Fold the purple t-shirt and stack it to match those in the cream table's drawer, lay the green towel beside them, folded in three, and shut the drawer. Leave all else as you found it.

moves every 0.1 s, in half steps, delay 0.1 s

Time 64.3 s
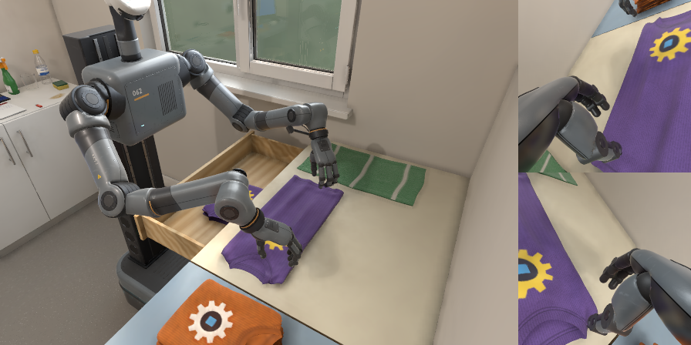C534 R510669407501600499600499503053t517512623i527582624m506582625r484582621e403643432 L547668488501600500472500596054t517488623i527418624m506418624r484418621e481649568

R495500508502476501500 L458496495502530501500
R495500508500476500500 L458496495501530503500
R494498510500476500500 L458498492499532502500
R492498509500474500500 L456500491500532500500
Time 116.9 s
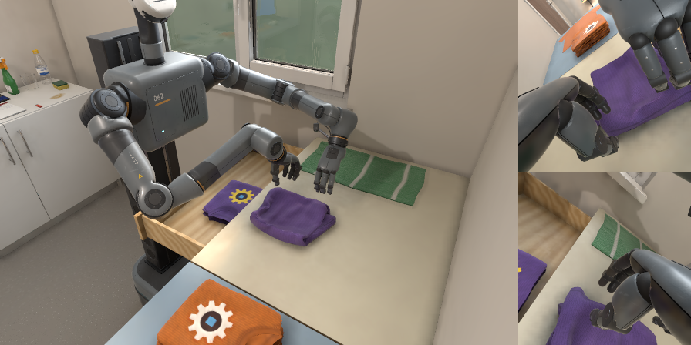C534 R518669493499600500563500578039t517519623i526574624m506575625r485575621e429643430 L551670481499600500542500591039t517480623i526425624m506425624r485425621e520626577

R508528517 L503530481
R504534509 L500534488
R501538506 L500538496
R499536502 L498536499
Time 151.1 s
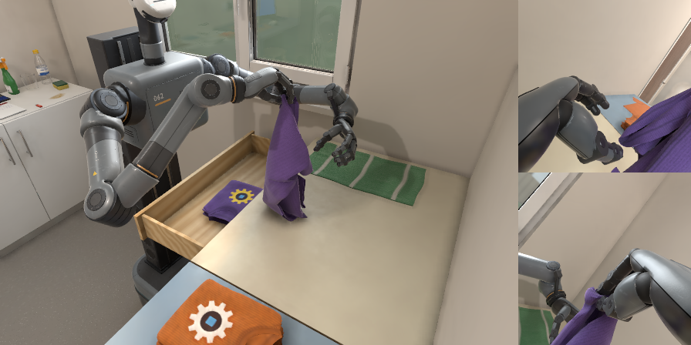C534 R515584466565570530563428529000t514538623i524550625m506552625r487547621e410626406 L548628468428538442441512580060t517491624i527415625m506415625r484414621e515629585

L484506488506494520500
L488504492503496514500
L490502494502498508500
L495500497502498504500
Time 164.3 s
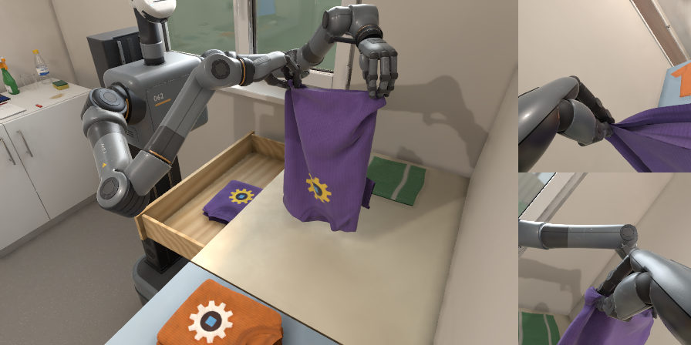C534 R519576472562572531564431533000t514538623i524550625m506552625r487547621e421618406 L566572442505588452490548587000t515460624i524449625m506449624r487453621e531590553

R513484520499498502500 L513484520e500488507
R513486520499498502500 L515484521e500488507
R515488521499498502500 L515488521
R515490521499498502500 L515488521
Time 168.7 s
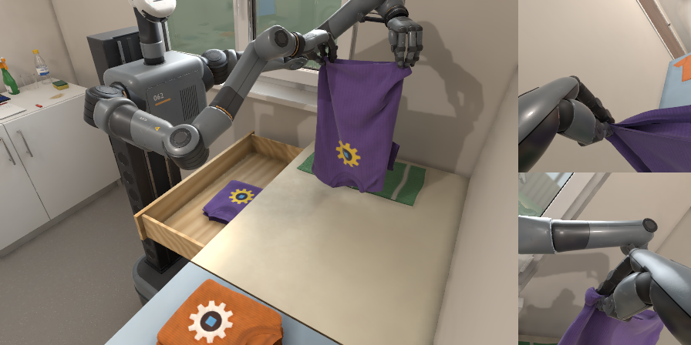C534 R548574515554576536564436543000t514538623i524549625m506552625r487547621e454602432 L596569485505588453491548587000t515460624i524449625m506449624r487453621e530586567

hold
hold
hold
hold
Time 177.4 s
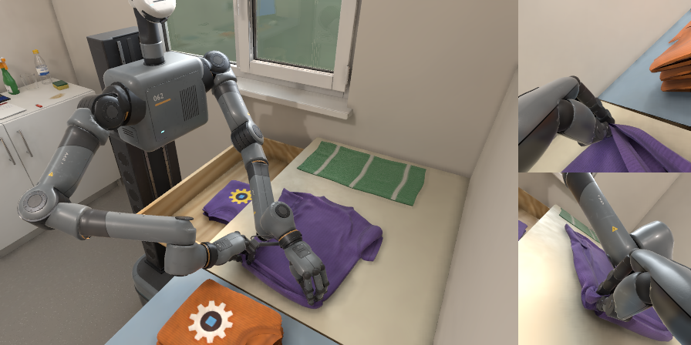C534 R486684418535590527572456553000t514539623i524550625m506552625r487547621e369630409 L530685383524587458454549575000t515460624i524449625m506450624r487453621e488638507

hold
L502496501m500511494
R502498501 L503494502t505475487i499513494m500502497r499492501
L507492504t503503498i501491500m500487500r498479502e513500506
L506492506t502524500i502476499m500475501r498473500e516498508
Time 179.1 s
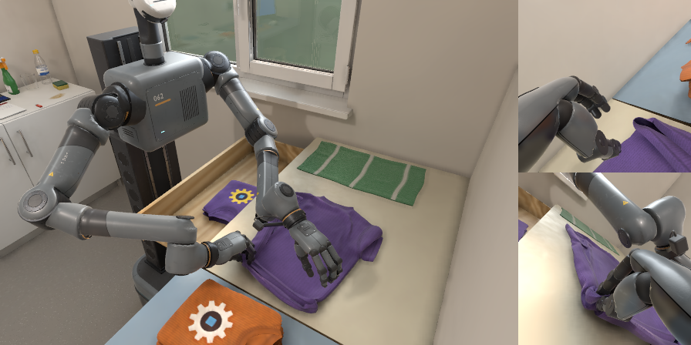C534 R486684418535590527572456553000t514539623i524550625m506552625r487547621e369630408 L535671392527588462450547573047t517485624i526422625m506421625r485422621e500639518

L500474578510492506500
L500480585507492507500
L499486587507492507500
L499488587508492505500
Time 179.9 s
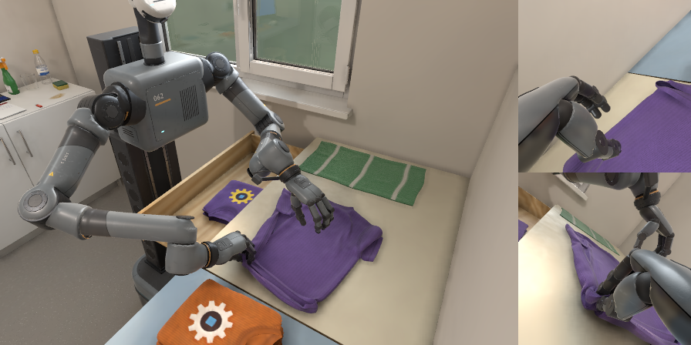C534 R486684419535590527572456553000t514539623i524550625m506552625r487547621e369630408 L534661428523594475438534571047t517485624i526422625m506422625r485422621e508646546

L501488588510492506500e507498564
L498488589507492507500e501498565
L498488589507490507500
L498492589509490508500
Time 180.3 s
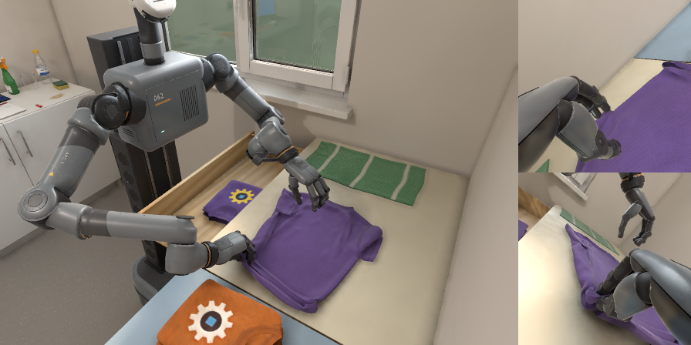C534 R486684418535590527572456553000t514539623i524550625m506552625r487547621e370630408 L533658448519596481433527569047t517485624i526422625m506422625r485422621e508647560

L496498588509492508500
L492506587509492508500
L490512586510492511500
L489516585510492511500
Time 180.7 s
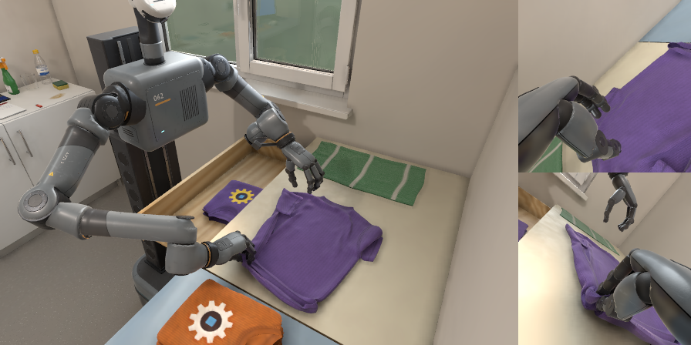C534 R486684419535590527572456553000t514539623i524550625m506552625r487547621e370630408 L531658467515598488427519566047t517485624i526422625m506422625r485422621e506647574

L487518587510492511500
L489518585510492511500e476484572
L488518578510494511500
L490514567509494508500
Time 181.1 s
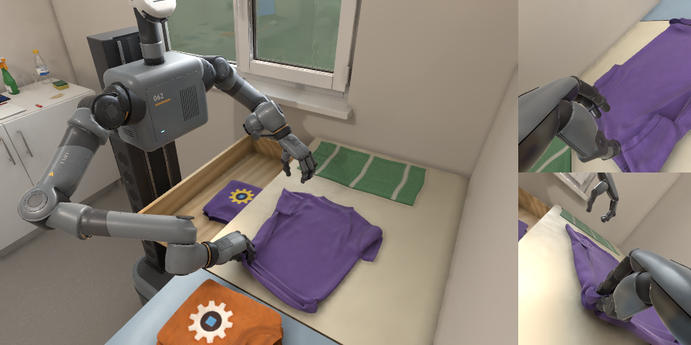C534 R486684419535590527572456553000t514539623i524550625m506552625r487547621e370630408 L528661486507600495423509563047t517485624i526422625m506422625r485422621e500645590

L492510550506494506500
L495508535504496505500e476500523
L498504518e485506509
L500502504e496504500
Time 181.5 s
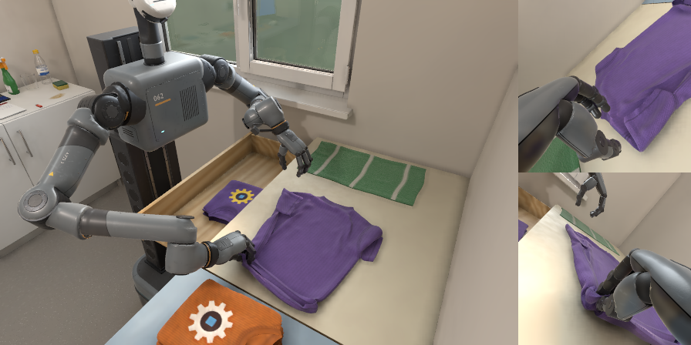C534 R486684419535590527572456553000t514539623i524550625m506552625r487547621e370630408 L526664498502600499420502560047t517485624i526422625m506422625r485422621e494643599

hold
hold
Rt508537480i498476487r500501500
R498498499t506524489i499488494m500497497r499508502
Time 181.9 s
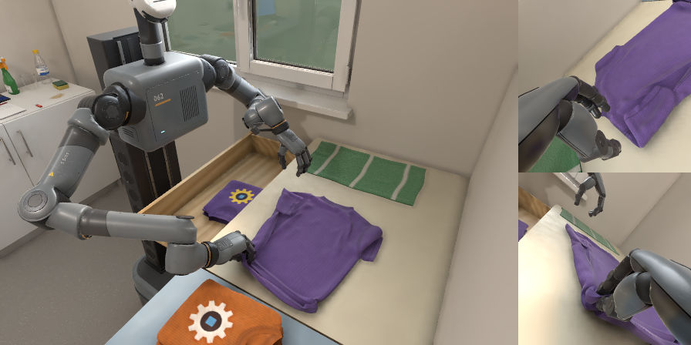C534 R486684419535590527572456553000t514539623i524550625m506552625r487547621e369630408 L526664498502600500420502560047t517485624i526422625m506422625r485422621e494643599

R499498497t503498498i501510500m500513499r498518502
R498498496t503479501i502526501m500524500r497528501
R499496497t503474501i502524500m500523500r498520499
R498496499t501476501i502522499m500516500
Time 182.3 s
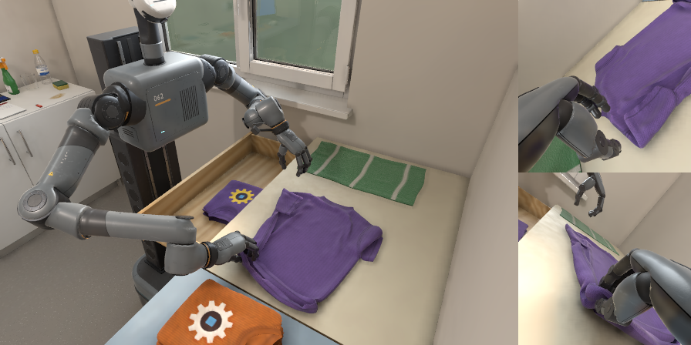C534 R486683418534590527573457553020t517530623i525565625m506569625r485569622e369630408 L526664498502600500420502560047t517485624i526422625m506422625r485422621e494643599

R499496497t500490500i501509499m500506500r499506499
R498496496t500498500
R496494495
R496492495t500501500
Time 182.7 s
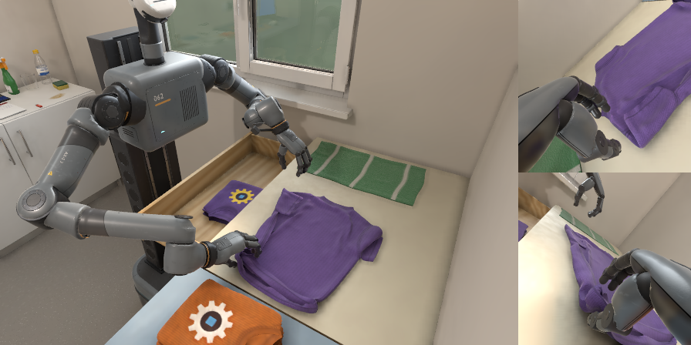C534 R485682417534590527573457553048t517514624i526579624m506579625r485578621e369629408 L526664498502600500420502560047t517485624i526422625m506422625r485422621e494643599

R495490492i500499500
R495490492
R495484492498506503500
R494476494497512505500
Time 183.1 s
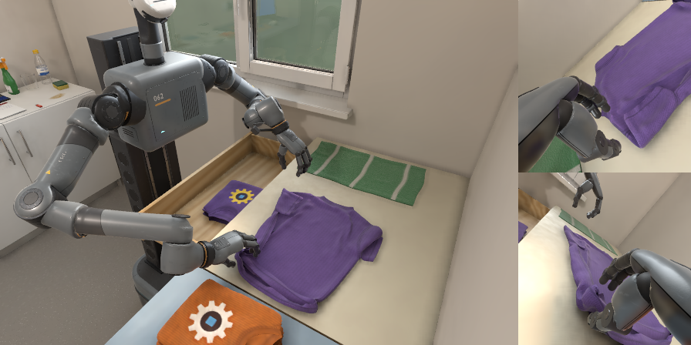C534 R484680416534590526573457553047t517515623i526578624m506579625r485578621e368628408 L526664498502600500420502560047t517485624i526422625m506422625r485422621e494643599

R493466496494516506500
R493462496493520507500
R492464497494524510500e476430485
R492468497496524510500
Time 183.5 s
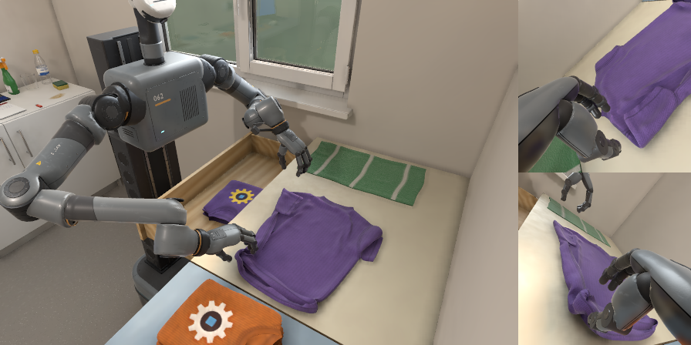C534 R483673414532593517582463544047t517515623i526578624m506579625r485578621e364620406 L526664498502600500420502560047t517485624i526422625m506422625r485422621e494643599

R494476498497524508500
R494482501499524509500
R492488505499524509500
R494492506502526508500
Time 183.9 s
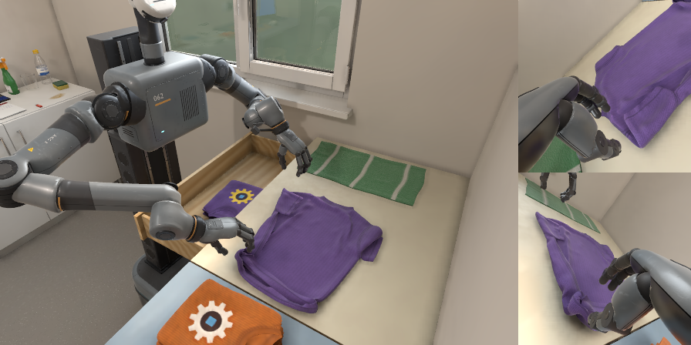C534 R481668414528595510591470529047t517515623i526578624m506579625r485578621e360607404 L526664498502600500420502560047t517485624i526422625m506422625r485422621e493643599

R496494507502524508500
R496494507500524507500
R494494506499526509500
R495494504499526509500
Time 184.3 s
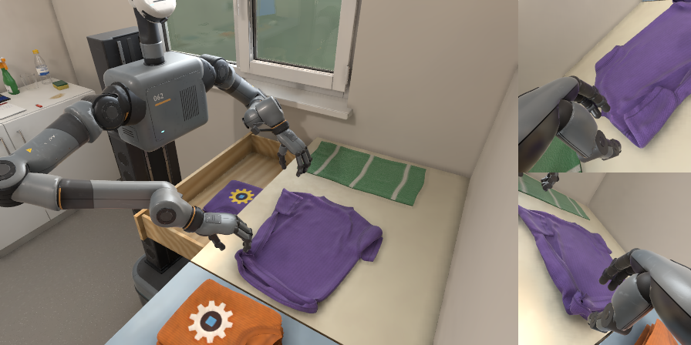C534 R480667415523597506596476511047t517515623i526578624m506579625r485578621e358608405 L526664498502600500420502560047t517485624i526422625m506422625r485422621e493643599

R495494504500524507500
R495494504500524507500
R496494507499526509500
R494496506501526510500
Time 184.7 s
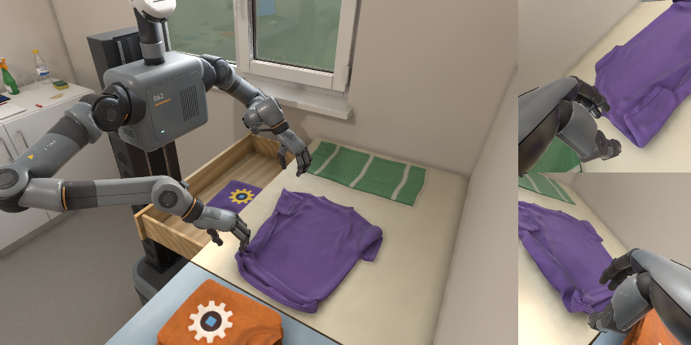C534 R479665416518598502598482492047t517515623i526578624m506579625r485578621e356614408 L526664498502600500420502560047t517485624i526422625m506422625r485422621e493643599

R495494504499524509500
R495494504499524509500
R497492505499524509500
R495494504499524509500
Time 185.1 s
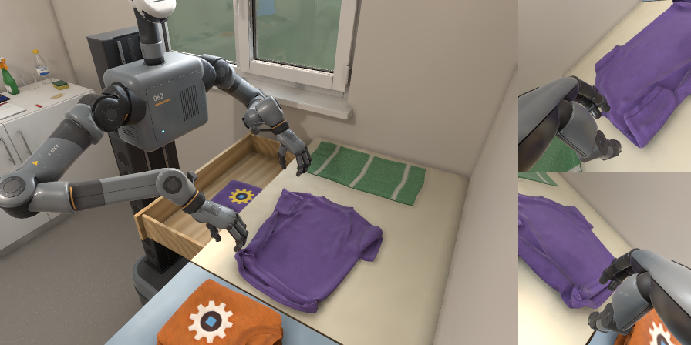C534 R477664417512599499596488473047t517515623i526578624m506579625r485578621e358620409 L526664498502600500420502560047t517485624i526422625m506422625r485422621e493643599

R495496504500522507500
R497496505500520507500
R498496503501514506500
R499498502500510504500
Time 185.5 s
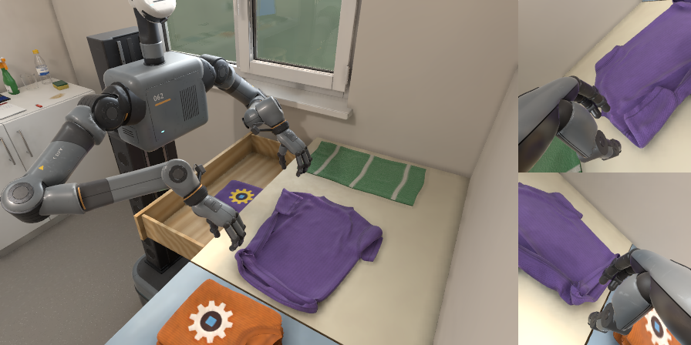C534 R476663417506600497591493458047t517515623i526578624m506579625r485578621e361624409 L526664498502600500420502560047t517485624i526422625m506422625r485422621e493643599

R499498502
hold
hold
hold
R503502499500492500500t500506500i500495500m500494500r501494500 L500502496t500499500i500501500m500501500r500504500
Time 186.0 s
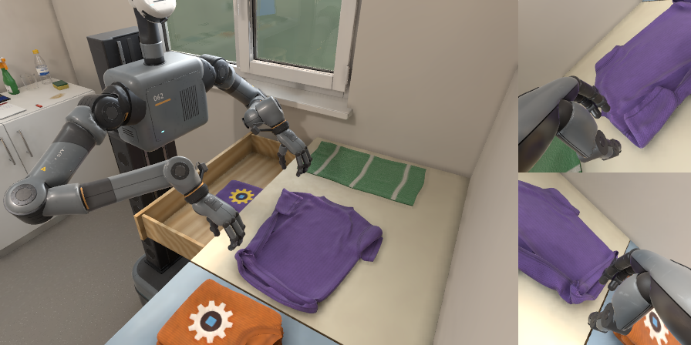C534 R476663418505600497589494456047t517515623i526578624m506579625r485578621e363625408 L526664498502600500420502560047t517485624i526422625m506422625r485422621e493643599

R506504502502484501500t500511500i499489500m500489500r501490500 L501504491502498501500t500490499i500505499m500503499
R512504503502476501500t500509499i500495500m500497499r500495500 L501506487t500497500i500503500m500502500r500502500
R514504504500470500500t499500500m500499500 L502508485501498503500t500494500i500504500m500502500r500501500
R513504506499468502500t500502500i500497500m500497500r500497500 L502510485501498503500t501485497i499509499m500506499
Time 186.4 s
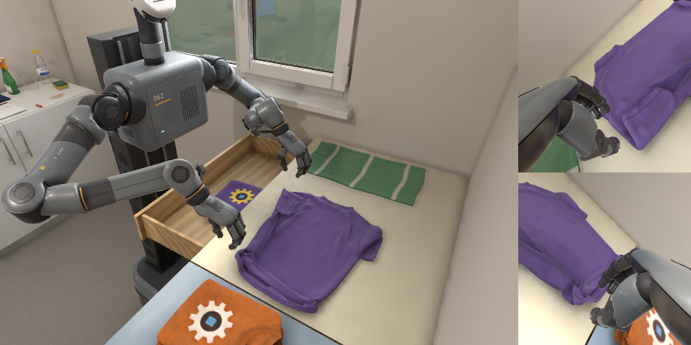C534 R477664418504600498594495466031t517523623i526570625m506571625r485571621e363623408 L526665497502600500420501559039t517480623i526425624m506424624r485425621e495644597

R513506506499468502500 L502510485502498501500t500498500i500502500m500501500
R514506504502466501500t500504500 L501508484502498501500t500504500i500498500m500501500
R514506504502466501500t501512498i499494499m500497499 L501508484501498503500
R514506504500468500500t500501500i500499500m500499500 L501508484501498503500
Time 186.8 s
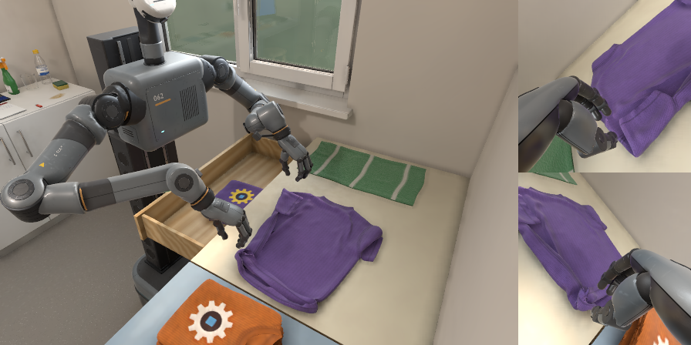C534 R480665419503600499599497490027t517525623i525568625m506568625r486568621e365620405 L527667493500600501419499558032t517475623i526428625m506426624r485425621e496646593

R514506504500468500500t500506498i500496499m500497499 L502510485501496503500
R515504507502466501500t499495501i500503501m500500501 L502510485
R515504507501466503500 L502510485502498501500
R514506504501468503500 L501512487501498503500
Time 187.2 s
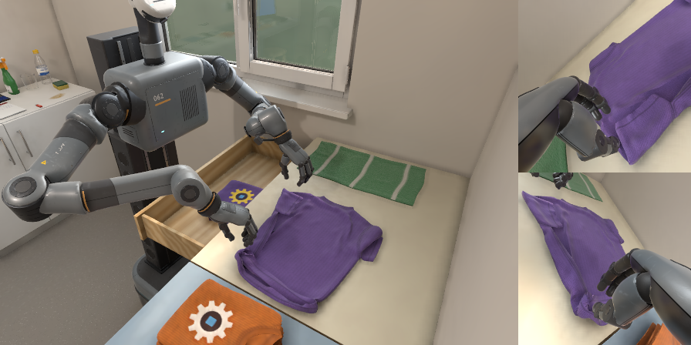C534 R483666420503600500599497516018t517530622i525565624m506566624r486568621e369617403 L527669490498600502417497556038t517480623i526426625m506426624r485425621e498647589

R514506504502468501500i500501500 L501510487501498503500
R513506506500468500500 L501510487502498501500
R516506505499468502500 L501510484502498501500
R514506504501468503500 L501510484501496503500
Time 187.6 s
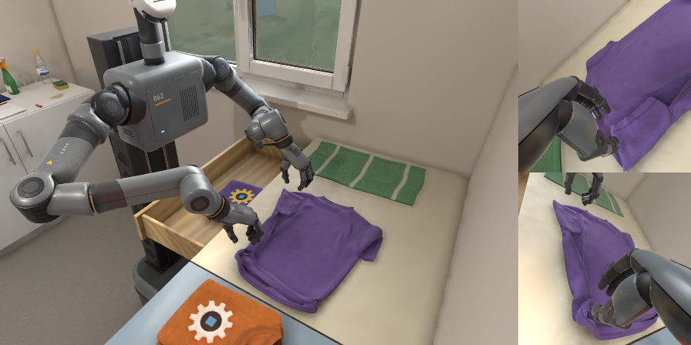C534 R486668422501600500592499540025t516526624i525568625m506567625r486568621e375617401 L527672487496600503417495555038t517480623i526426625m506426624r485425621e498648585

R514508504502466501500 L502510485
R511512505500466500500 L501510487
R511514505500468500500 L501512487500500500500
R511516505500468500500 L502514489
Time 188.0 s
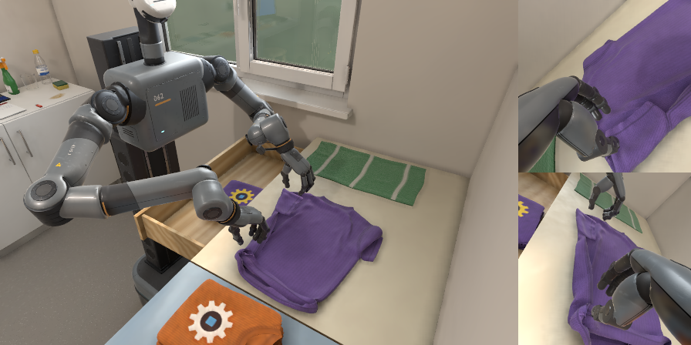C534 R489670423500600500579500562025t516526624i525568625m506567625r486568621e383619401 L528674483495600503416494553038t517480623i526426625m506426624r485425621e499650582

R512520503500468500500 L501514491
R511520502500470500500 L500514493
R506518502500474500500 L502512494
R504512500500482500500 L500510496
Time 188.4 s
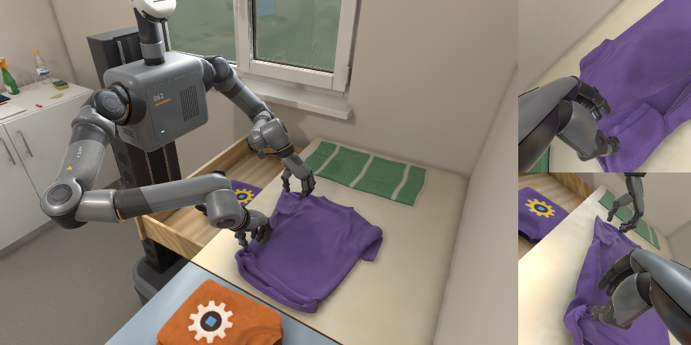C534 R492674423500600500562500579025t516526624i525568625m506567625r486568621e390622401 L528677481495600503416494553038t517480623i526426625m506426624r485425621e499650580

R504508500500488500500 L499506497
R502504501500494500500
hold
hold
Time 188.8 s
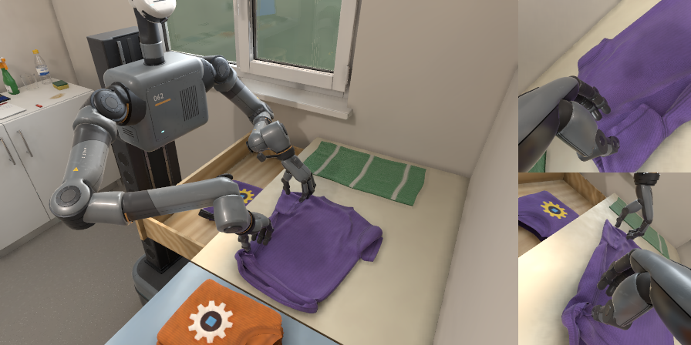C534 R493676423500600500553500585025t516526624i525568625m506567625r486568621e394623402 L528678481495600503416494553038t517480623i526426625m506426624r485425621e499651580

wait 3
L501502503
hold
L500500500
hold
hold
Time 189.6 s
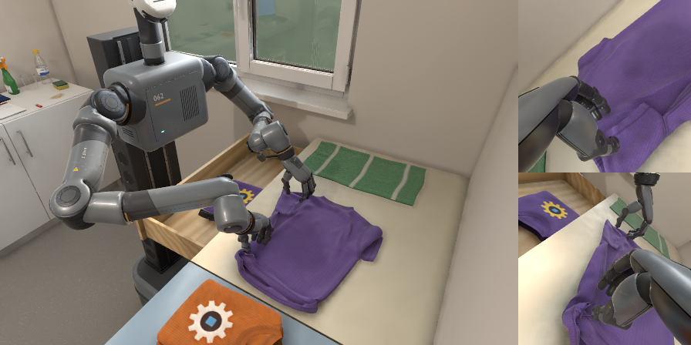C534 R492676424500600500553500585025t516526624i525568625m506567625r486568621e394623402 L528679481495600503416494553038t517480623i526426625m506426624r485425621e499651580

R503506502 L500506500
R507512504e507500500 L497512501
R509520508 L497520501
R507526507498500499500 L497524501
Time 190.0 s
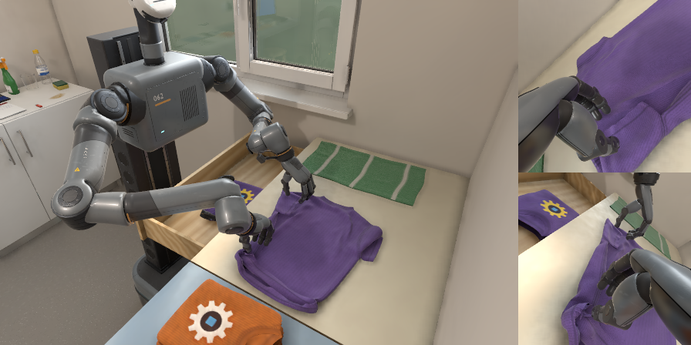C534 R493678424500600500553500585025t516526624i525568625m506567625r486568621e395623402 L528680481495600503416494553038t517480623i526426625m506426624r485425621e498651580

R504528505 L499522502
R502524501 L497518501
R500518500 L497514501
R500512500 L500510500
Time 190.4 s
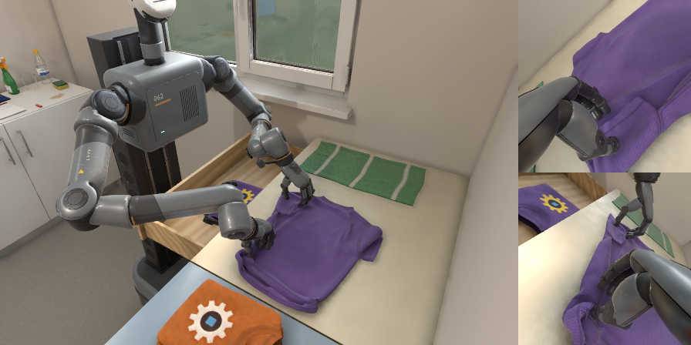C534 R494684425500600500553500585025t516526624i525568625m506567625r486568621e396625403 L527685481495600503416494553038t517480623i526426625m506426624r485425621e497652581

R500506500 L500506500
hold
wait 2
R498500499t500505500i499495500m500494500r500495500 L499498502t500496500i500505500m500504500r500505500
R495502497 L496498502500498500500
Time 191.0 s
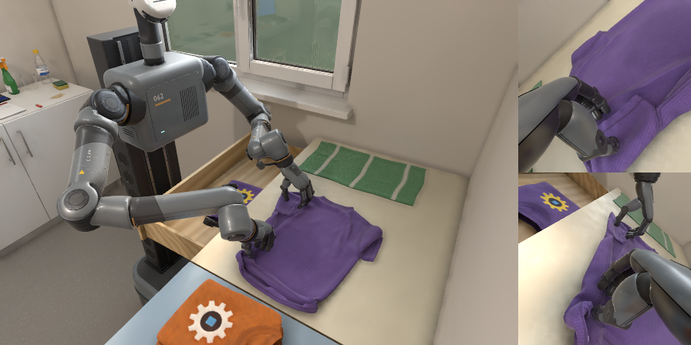C534 R494685425500600500553500585025t516526624i525568625m506567625r486568621e396626403 L527686481495600503416494553038t517480623i526426625m506426624r485425621e496652581

R493502496t500505500i499494500m500494499r500495500 L495500504m500504500r500505500
R496500495t500505500i499494500m500494499r500495500 L495500504t500497500i500505500m500504500r500505500
R496500495t500504500i499494500m500494500r500495500 L495500504i500505500m500504500r500505500
R495500497t500504500i499494500m500495500r500495500 L496500502t500497500i500505500m500504500r500505500
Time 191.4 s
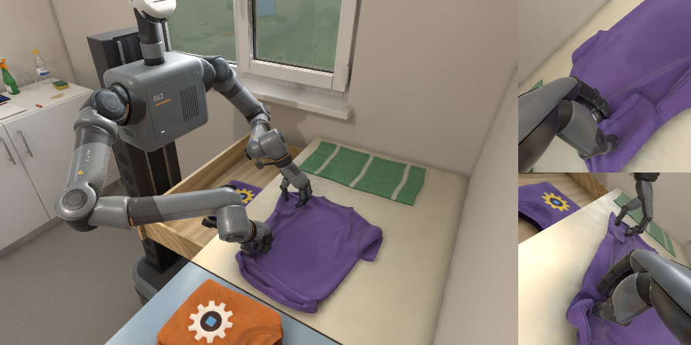C534 R493685424500600500553500585013t516532624i525561625m506560625r486562621e395626403 L527686482495600503415494553029t517476623i526431625m506431624r485431621e496652582

R495500497t500504500i499493499m500495500r500495500 L496498502i500505500m500504500r500505500
R496500495t500504500i499493500m500494500r500495500 L493498503t499497500i500505500m500504500r500505500
Rt500505500i499494500r500494500 L493500503t499497500i500505500m500504500r500505500
R498500499t500505500i499494499m500495500r501494500 L495500504t500497500i500505500m500504500r500505500
